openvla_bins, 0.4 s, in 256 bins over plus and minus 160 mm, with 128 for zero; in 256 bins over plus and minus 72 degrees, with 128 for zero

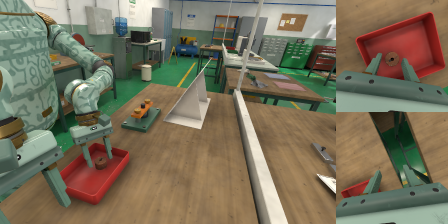R -192 159 254, 21 92 32, -45 38 -81, 58. L -219 150 539, 16 97 20, -76 25 -60, 52. Base. Camera 425, 6 -89 -46

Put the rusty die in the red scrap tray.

128 128 128 128 128 128 134 128 108 119 128 128 128 121 128 128 128
